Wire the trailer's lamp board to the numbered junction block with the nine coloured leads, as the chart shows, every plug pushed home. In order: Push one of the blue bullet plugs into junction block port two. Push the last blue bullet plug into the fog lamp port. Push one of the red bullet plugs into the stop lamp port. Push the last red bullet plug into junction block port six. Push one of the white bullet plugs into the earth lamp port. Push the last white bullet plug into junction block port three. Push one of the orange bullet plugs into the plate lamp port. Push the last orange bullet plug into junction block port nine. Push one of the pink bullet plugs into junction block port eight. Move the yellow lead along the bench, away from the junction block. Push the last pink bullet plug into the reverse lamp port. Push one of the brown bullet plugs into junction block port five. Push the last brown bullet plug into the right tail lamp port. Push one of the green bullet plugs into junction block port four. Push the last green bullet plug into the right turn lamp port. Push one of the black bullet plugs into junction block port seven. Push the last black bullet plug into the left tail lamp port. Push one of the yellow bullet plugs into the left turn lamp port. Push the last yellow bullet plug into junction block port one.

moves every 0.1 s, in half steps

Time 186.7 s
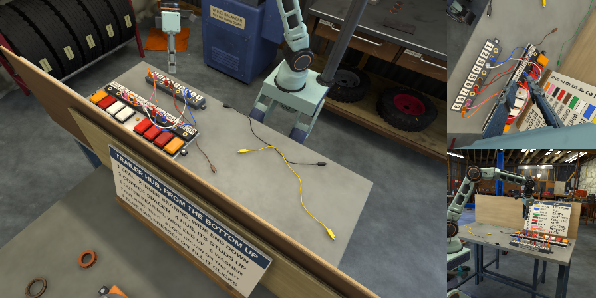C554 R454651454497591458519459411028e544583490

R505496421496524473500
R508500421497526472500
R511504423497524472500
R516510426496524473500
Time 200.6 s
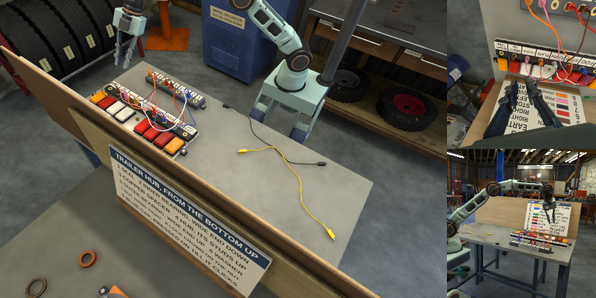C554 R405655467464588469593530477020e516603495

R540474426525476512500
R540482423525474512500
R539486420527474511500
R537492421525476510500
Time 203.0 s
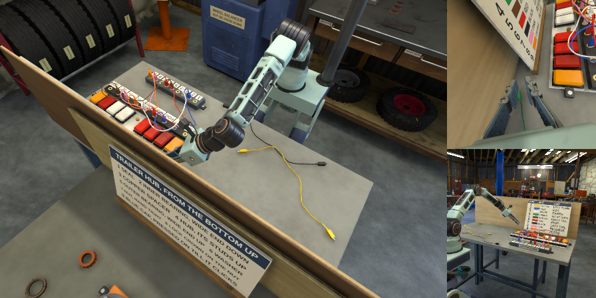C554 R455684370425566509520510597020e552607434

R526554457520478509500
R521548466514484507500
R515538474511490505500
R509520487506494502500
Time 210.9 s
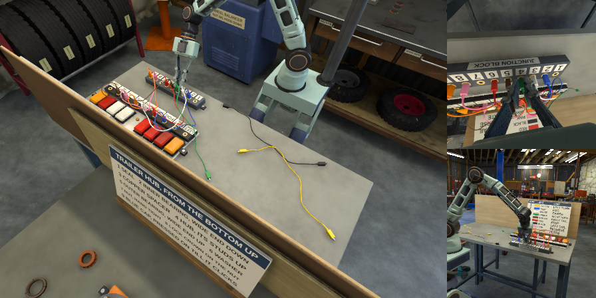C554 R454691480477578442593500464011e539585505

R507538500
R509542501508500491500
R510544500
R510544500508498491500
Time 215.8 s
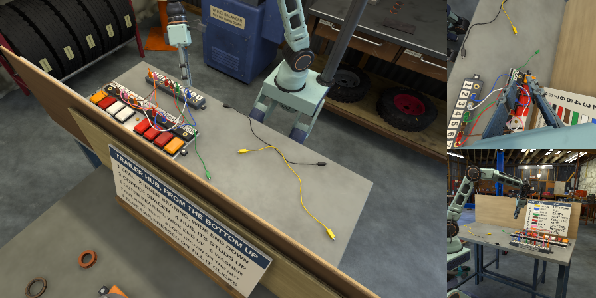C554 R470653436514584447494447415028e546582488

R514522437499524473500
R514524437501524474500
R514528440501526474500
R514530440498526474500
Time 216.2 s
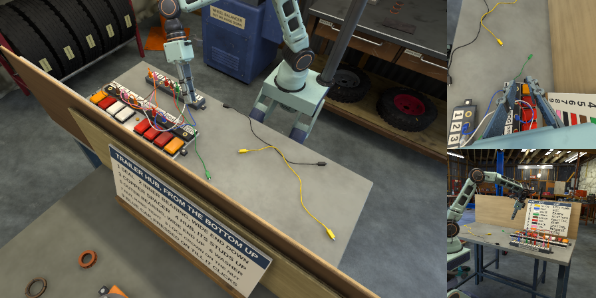C554 R473659422521580444467452418028e542585483

R513532441498526474500
R514532444500524476500
R513534446500524476500
R513536446499524473500
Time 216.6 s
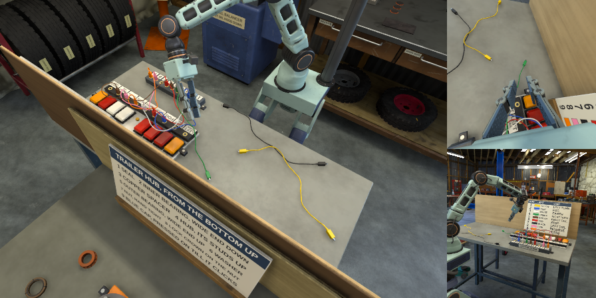C554 R476666409525576440444461427028e538588478

R513538446499524473500
R514540444501526474500
R513540448500526476500
R515544450500524476500
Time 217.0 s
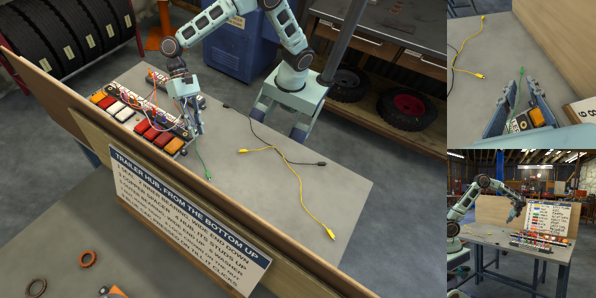C554 R479675397528570434424475440028e534592474

R513548456500524476500
R512552457500524476500
R510550463500524476500
R509546470500522478500
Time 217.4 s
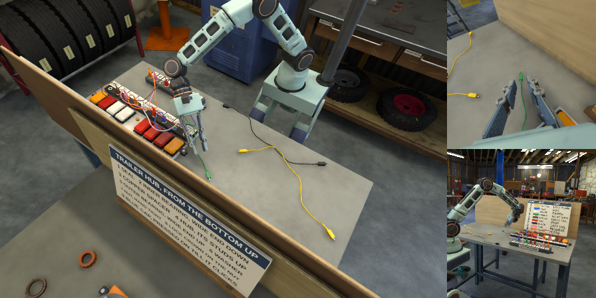C554 R482686387529564429411491455028e530596469

R508540477500516483500
R508532481500510490500
R505518489501506496500
hold
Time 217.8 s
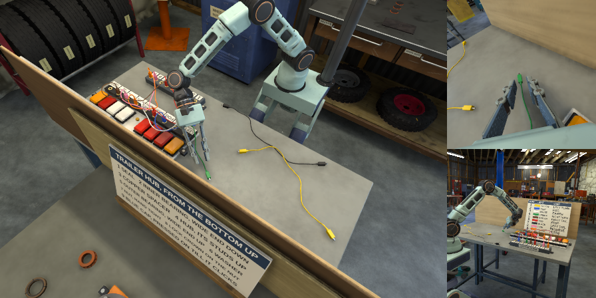C554 R484693383529562427407500463028e527599467

hold
hold
R506510492
R512520482
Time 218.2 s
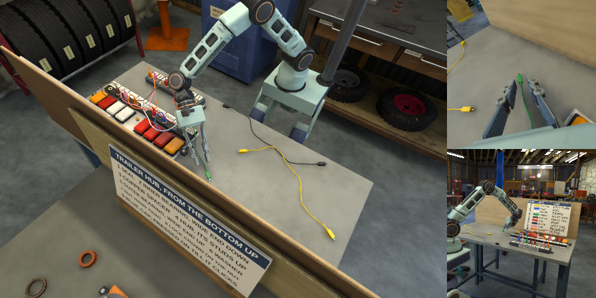C554 R484694382529562427407500464028e527599467

R514524476
R513522477
R513520480
R511518483498502499500
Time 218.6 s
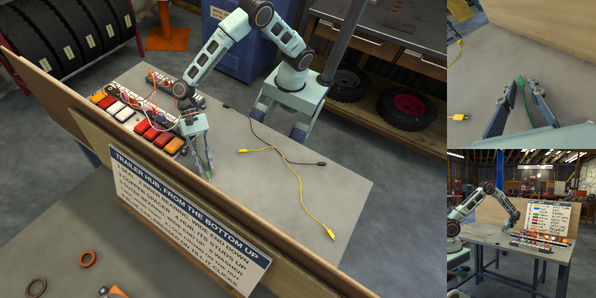C554 R487699377529562427407500464028e527601464

R508512488
R506508492
R503504495
hold
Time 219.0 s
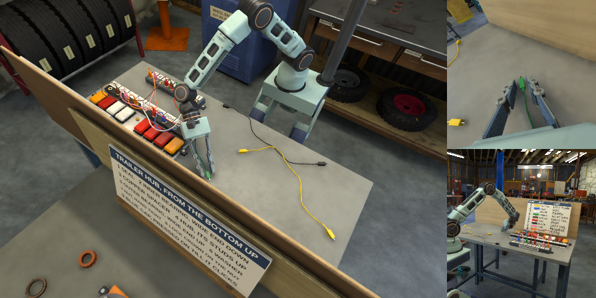C554 R488701375528561426407500464028e526602463

hold
R500500500500500500472
hold
hold
hold
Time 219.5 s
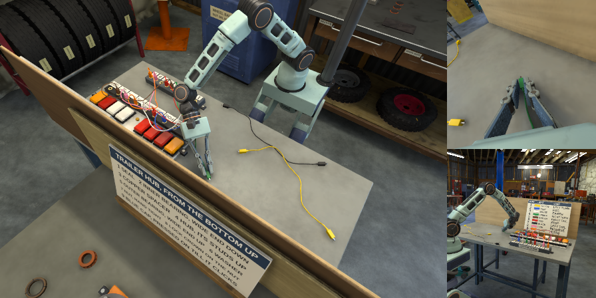C554 R488701375528561426407500464012e526602463

hold
hold
hold
hold
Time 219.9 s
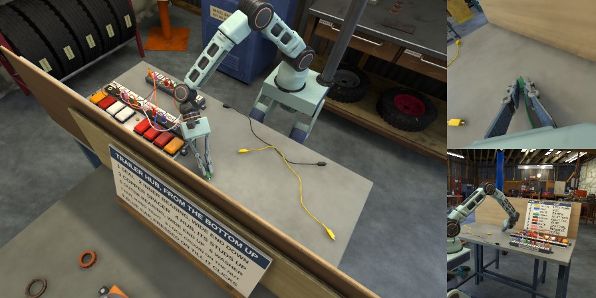C554 R488701375528561426407500464011e526602463

R494478506501496503500
R487452513502494508500
R480428518504488515500
R479416520505482521500
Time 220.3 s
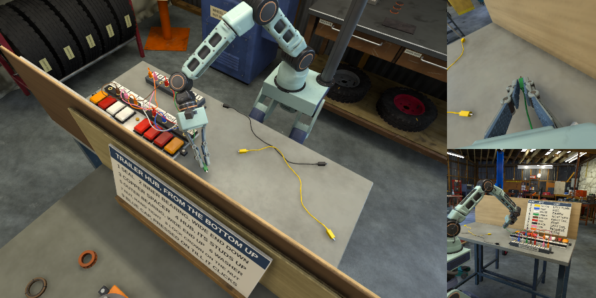C554 R485689378528565429410493458011e530598465

R472410527508478524500
R468406534508478527500
R463410545507476529500
R460418555508476527500
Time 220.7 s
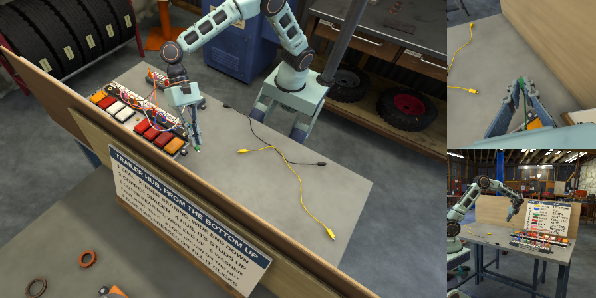C554 R478669387525575438422478442011e535593468

R454432568506476526500
R451444576506476526500
R450456582507476529500
R448464583507476529500
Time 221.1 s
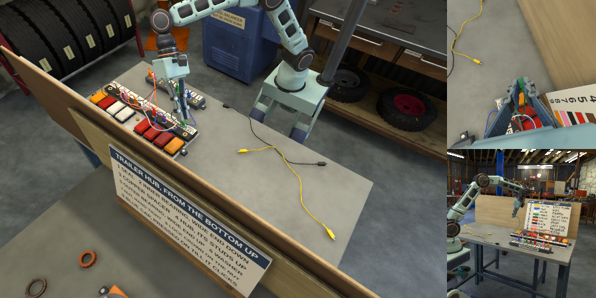C554 R467657404518582446440466428011e536591473

R448470588508476527500
R448476591508478527500
R448480591508478527500
R447482592508476527500
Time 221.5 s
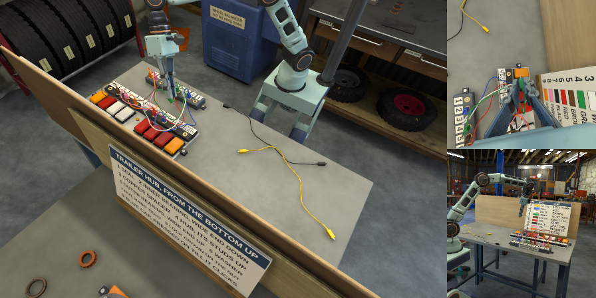C554 R456651425509588454462460417011e535590479

R444486590508476527500
R443490587507476529500
R442492586509476530500
R436494584509478530500
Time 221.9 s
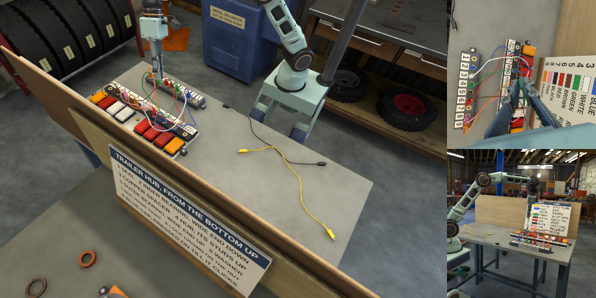C554 R443649445497591460487459409011e532590484

R432500579508478527500
R427504579508476527500
R424510574507476529500
R419516566507478529500
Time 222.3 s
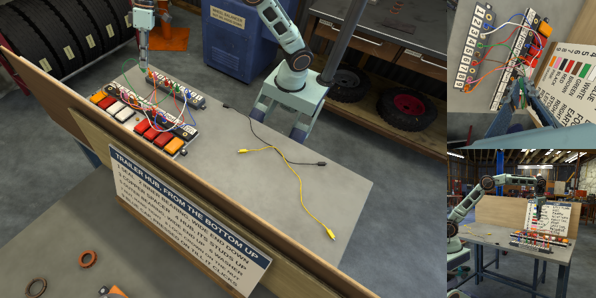C554 R426650462484591463512464407011e525595490

R415522558509478530500
R412530552509478530500
R407536545506476531500
R407540538506476531500
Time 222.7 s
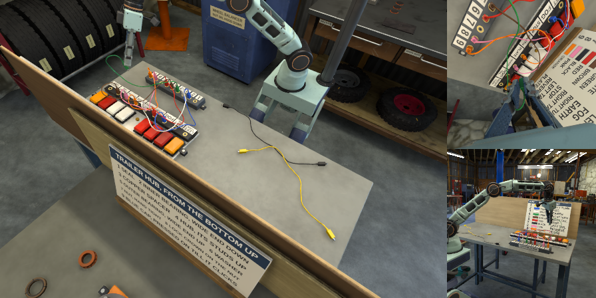C554 R406657473471589464536475410011e515604495

R409546535507478529500
R410552533509478530500
R418564529506478531500
R428572524506478531500
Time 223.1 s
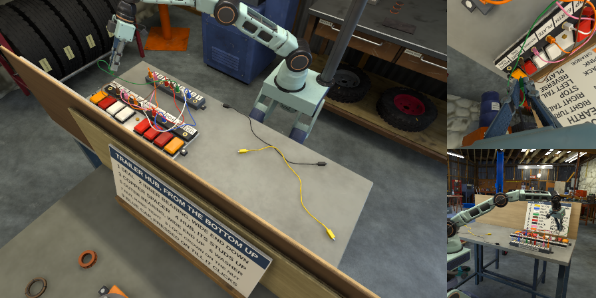C554 R388670480459583462555490417011e505618500

R447578515506480526500
R465576505505484521500
R479564503
R487544501
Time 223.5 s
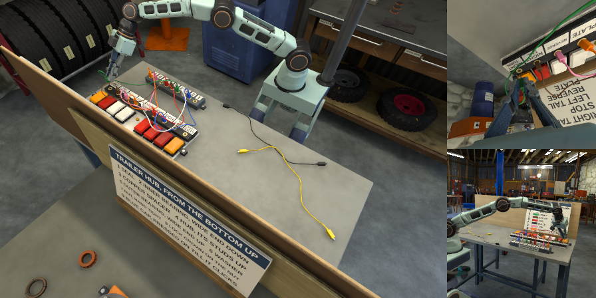C554 R381685482453579461563499423011e501625504

R494524498500500500500
hold
hold
hold
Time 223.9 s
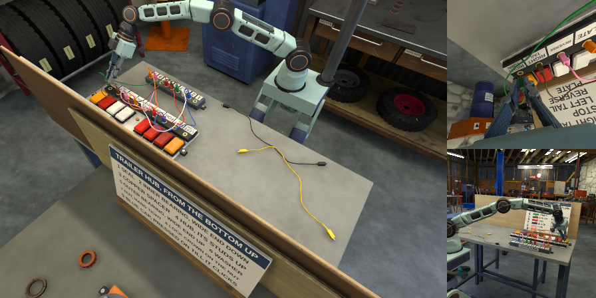C554 R380687482453579461563500423011e501626504

R501502498
hold
hold
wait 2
R500506500
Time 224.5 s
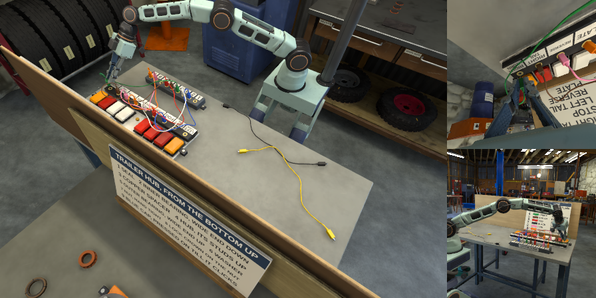C554 R380687482453579461563499423011e501626504

R503510499
R503512499
R500510500
R498510499
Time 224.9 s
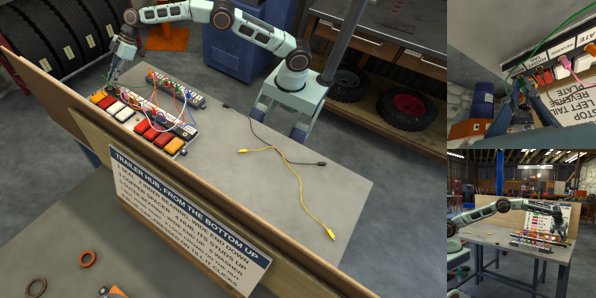C554 R380689482453579461563499423011e501626504

R500512500
R502514501501502498500
R502518501
R503522499503500495500
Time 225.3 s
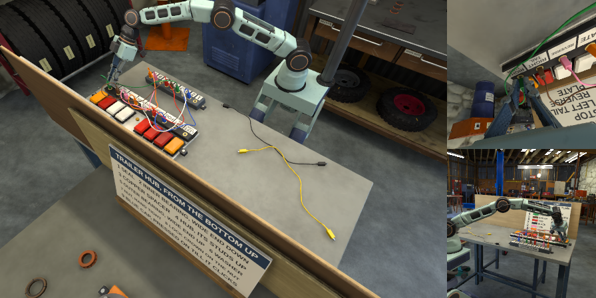C554 R380690482452578461563500422011e501626504

R504528501
R504532501503500492500
R507536500
R509538501504498491500
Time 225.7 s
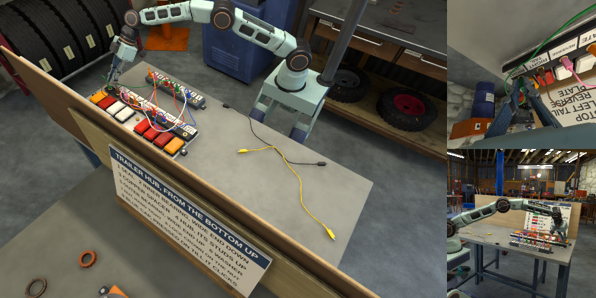C554 R380690482451578461562500422011e501626504

R510544500
R510548500503498488500
R510552500505500486500
R512556501
